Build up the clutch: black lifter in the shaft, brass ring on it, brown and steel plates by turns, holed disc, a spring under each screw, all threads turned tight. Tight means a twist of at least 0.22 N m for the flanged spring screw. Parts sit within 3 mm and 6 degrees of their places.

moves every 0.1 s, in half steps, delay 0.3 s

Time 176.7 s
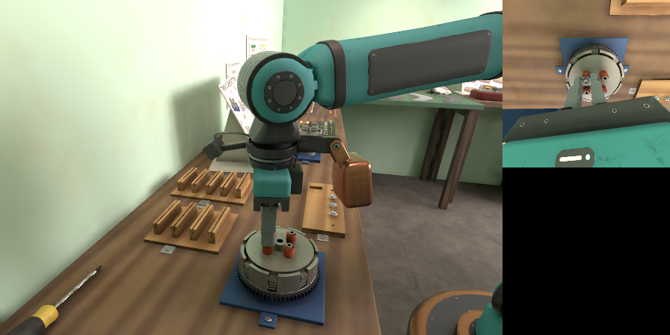C523 R507574347500600500500500600016

R503508502500508500500
R502508501500546500500
R502502501500590500500
R502500501500624500500
R502500501500636500500
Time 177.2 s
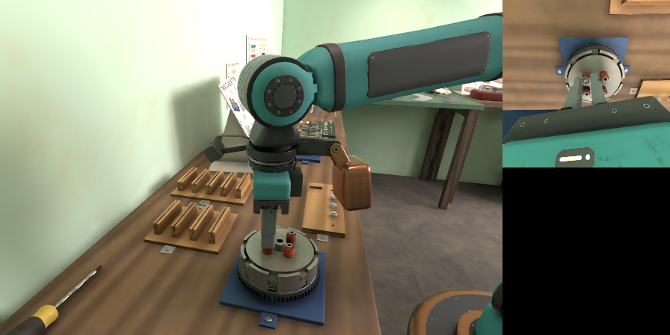C523 R507575347500600500503500600016

R502500501499638502500
R503500499499638502500
R503500499499638502500
R503500499500638500500
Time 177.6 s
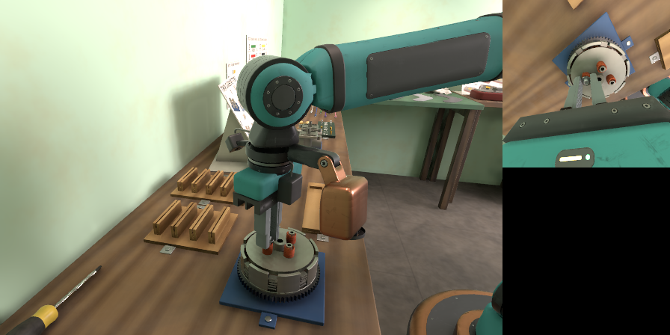C523 R507575347500600500568499573016

R503500499500638500500
R502500501500638500500
R502500501499638502500
R502500501501638503500
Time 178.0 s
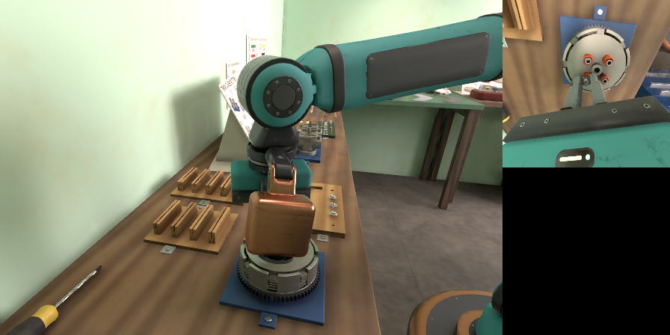C523 R507575347500600500600500499016

R502500501502638501500
R503500499502638501500
R502500501500638500500
R502500501502638501500
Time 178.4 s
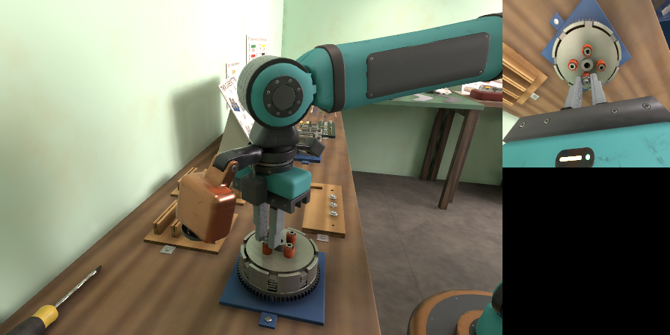C523 R507575347500600500566500425016

R502500501502638501500
R502500501502638501500
R502500501502638501500
R502500501502638501500
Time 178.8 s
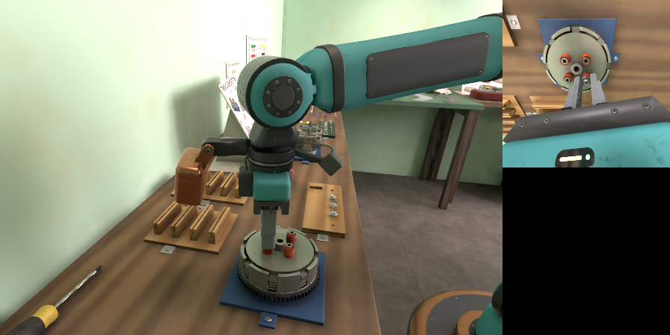C523 R507575347500600500489500401016

R502500501502636501500
R502500501500636500500
R502500501500638500500
R502500501500638500500
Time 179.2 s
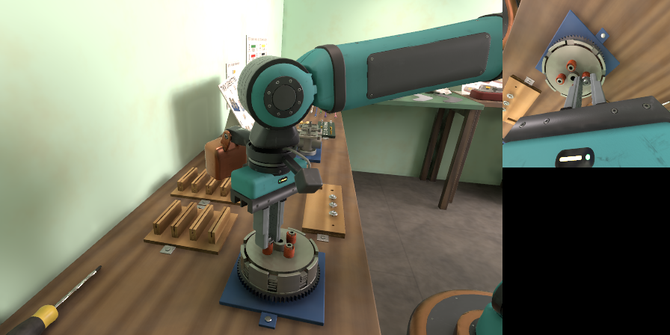C523 R507575347500600500419500441016

R502500501500638500500
R502500501500638500500
R502500501500638500500
R502500501500630500500
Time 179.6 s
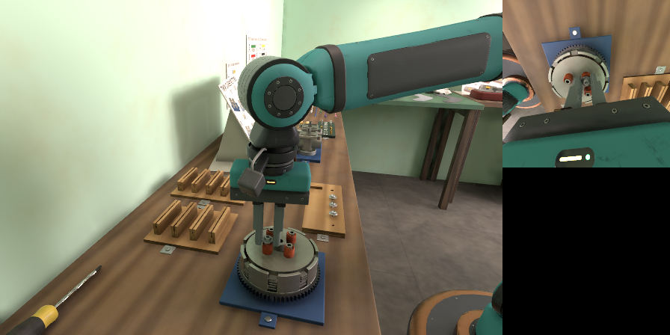C523 R507575347500600500402500520016

R502500501500592500500
R502500501500548500500
hold
hold
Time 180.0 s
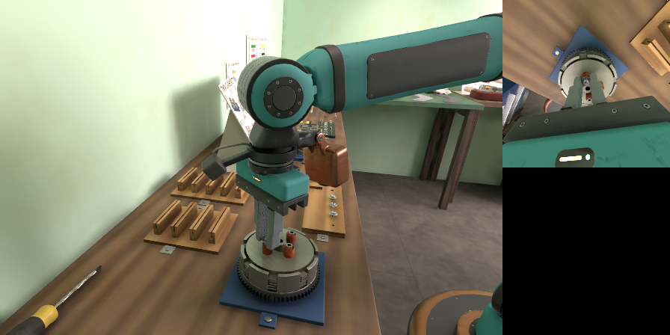C523 R507575347500600500446500584016

hold
R502500501500454500510
R502500501500408500506
R502500501500372500500
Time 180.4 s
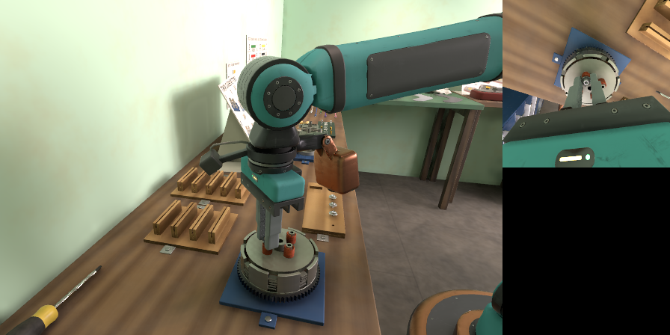C523 R507575347500600500457500590016

R504496500500364500500
R504496500500364500500
R503496499500364500500
R502496501500364500500
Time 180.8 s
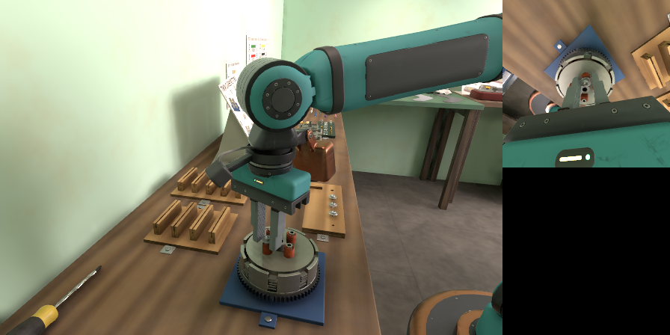C523 R507576347500600500417500556022

R502496501499362502500
R503496502499362502500
R503498502499362502500
R503498502500364500500
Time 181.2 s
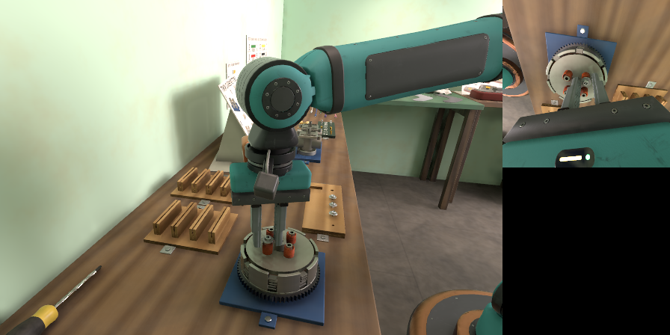C523 R507576347501600500403501476022

R502498501500364500500
R502496501500364500500
R502496501499364502500
R503496502499364502500
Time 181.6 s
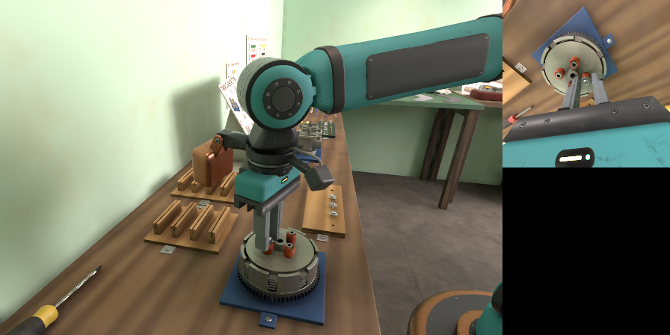C523 R507576347500600500453500412022

R503496502500364500500
R502496501500364500500
R502496501500364500500
R502498501498362499500
